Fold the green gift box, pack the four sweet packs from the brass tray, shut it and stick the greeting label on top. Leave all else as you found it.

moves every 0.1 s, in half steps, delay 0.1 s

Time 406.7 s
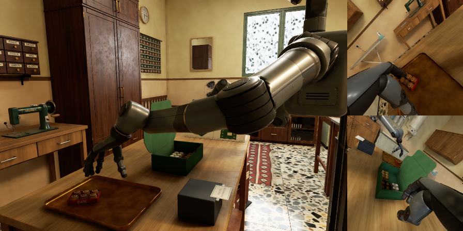C509 R540557552485598490417482447028t517524624i526569625m506569624r485569621e637548532 L444575420500600494596498473096t517510622i528401626m506396624r482396621e534513353

R500500500 L406510514499446502500
L413508522498452503500
L442504520498468503500
L472500512498484503500
hold
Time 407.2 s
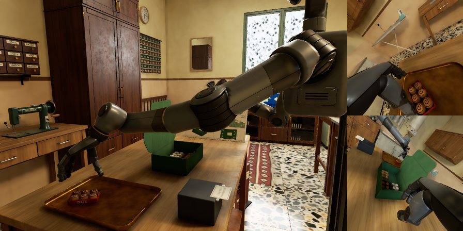C509 R540558553485598490417482447028t517524624i526569625m506569624r485569621e637548532 L423577423502600493599499513096t517510622i528401626m506396624r482396621e524517379

hold
hold
hold
hold
hold
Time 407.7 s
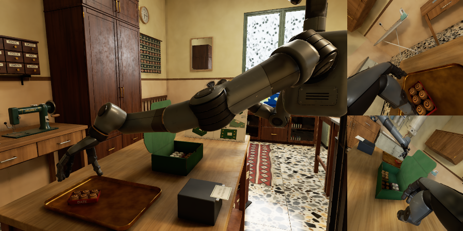C509 R540558552485598490417482447028t517524624i526569625m506569624r485569621e637548532 L423577423501600493599500514096t517510622i528401626m506396624r482396621e523517381

hold
L500500500
hold
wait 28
L501522498t500515494i501491496m500493498r499492497
L501544498i501492497m500494499
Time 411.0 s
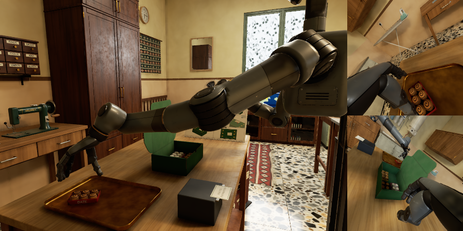C509 R540558552485598490417482447028t517524624i526569625m506569624r485569621e637548532 L423577423501600493599500514096t517511622i528400625m506396624r482396621e523517382

L503554500500502500500t500516493i501490496m500494498e506512512
L501548498t500501499m500497499e505508511
L501544498t500496502i501494497
L501538498t500499500i500498498m500501500
L501534498t500499501i500501500m500502501
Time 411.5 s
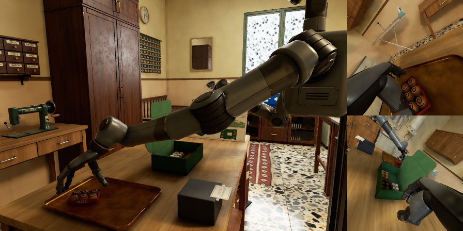C509 R540557552485598490417482447028t517524624i526569625m506569624r485569621e637548532 L423589423501600493599500513096t517524617i529394623m506389622r482388618e524521386

L500532500t500498501i500501500m500503501
L500520500t500496502i500500499
Lt500495502i501492497m500499500r500501501
Lt500498500i501490495m500497499r500500501
Lt500498500i501492496
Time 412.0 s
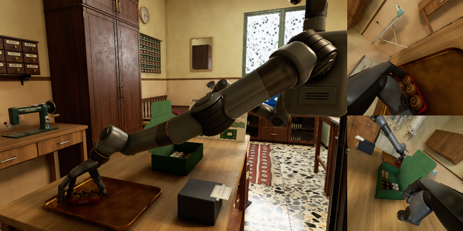C509 R540558553485598490417482447028t517524624i526569625m506569624r485569621e637548532 L423596423501600493599500513096t517520619i529398625m506391623r482388619e525522389

Lt500497501i500499500m500501501r500503501
Lt500490504i499506502m500508502r501508502
Lt500489504m500512502r501513502
Lt500501499m500511501
hold
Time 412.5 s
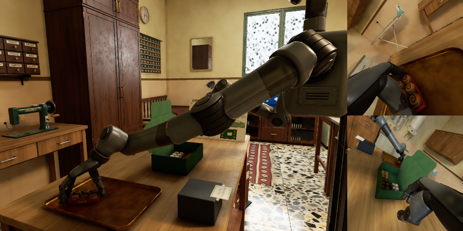C509 R540558552485598490417482447028t517524624i526569625m506569624r485569621e637548532 L423596423501600493599500513096t517512622i529397624m506396624r482396621e525522389

Lt500501500i500503501m500499500r500504500
Lt500494502i500505501m500499500r500501500
Lt500489504i500506502m500500501
Lr500501500
Lt500491502i500506501m500502500
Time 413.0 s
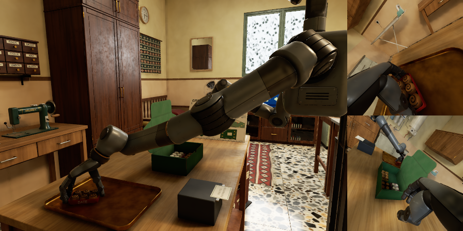C509 R540558552485598490417482447028t517524624i526569625m506569624r485569621e637548532 L423596423501600493599500513095t517512622i528400625m506400625r483403621e525522389

Lt501487504i499512501m500506500r501507500
Lr500501500
Lm500504500r500501500
Li500505500r500501500
hold
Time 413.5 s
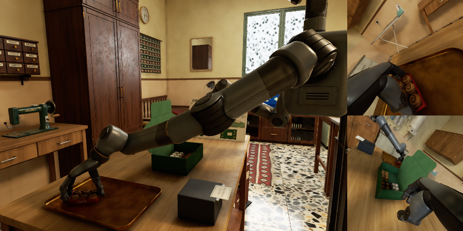C509 R540557552485598490417482447028t517524624i526569625m506569624r485569621e637548532 L423595423501600493599500513092t517512622i528404625m506403625r483404621e525522389

hold
L500500500
L500498500500500503500
L498490499
L498480499
L500472500
L502470501t500489503i500507501r500503500
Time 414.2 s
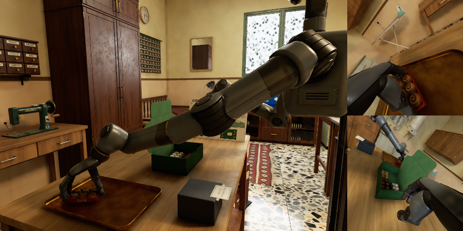C509 R540558552485598490417482447028t517524624i526569625m506569624r485569621e637548532 L423593423500600493599501514092t517511623i528403624m506403625r483403621e525522387

L500478500
hold
hold
hold
L527468504500518500500
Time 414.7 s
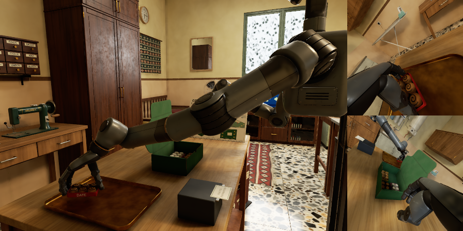C509 R540558552485598490417482447028t517524624i526569625m506569624r485569621e637548532 L423589423500600493599501513092t517512622i528403624m506403625r483404621e524521385

L554436507500536500500
L574432503500548500500e523472384
L582450502498552499500
L585470504498556499500t499489503i500507501r500503501
L584484506500556497500
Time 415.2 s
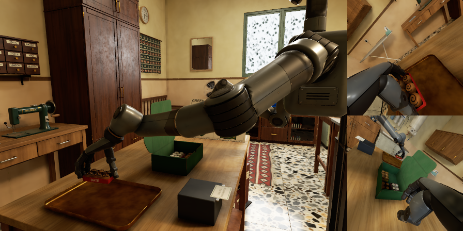C509 R540557552485598490417482447028t517524624i526569625m506569624r485569621e637548532 L439576424497600493597501477092t517512622i528403624m506403625r483404621e530517363

L586488507500556497500
L586488507500556497500
L585488509500556497500t500490503i500507501r500502500
L581490514501556498500
L578492518501556498500
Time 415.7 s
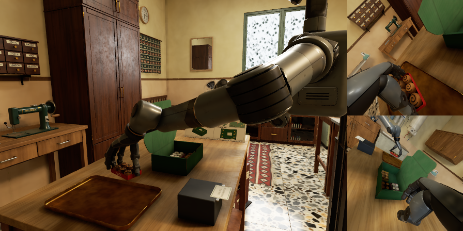C509 R540557552485598490417482447028t517524624i526569625m506569624r485569621e637548532 L461573426494600495573500432093t516512622i528403624m506403625r483403621e538507346

L573490525500556497500
L569490534498556499500
L564488545498554499500
L557490558500554497500
L551488570501556498500e470504532
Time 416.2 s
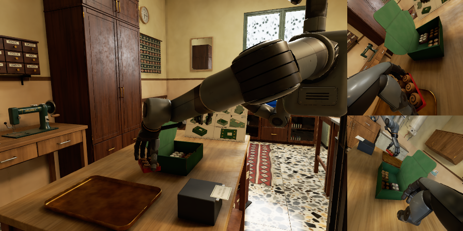C509 R540557552485598490417482447028t517524624i526569625m506569624r485569621e637548532 L480570435492600497531500405092t516512622i528403624m506403625r483403621e539498342

L540490585501552498500e461518548
L530492595500548497500e455530564
L524496601498540499500e455536574
L520496603500532500500e459532579
L520500603500526500500
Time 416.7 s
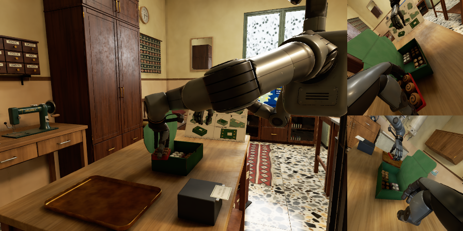C509 R540558552485598490417482447028t517524624i526569625m506569624r485569621e637548532 L489569460493600500487499401092t516512622i528403624m506403625r483403621e528503356

L520500603500522500500
L520502603500520500500
L520502603503520500500
L519502597503520500500
L516500588502518501500
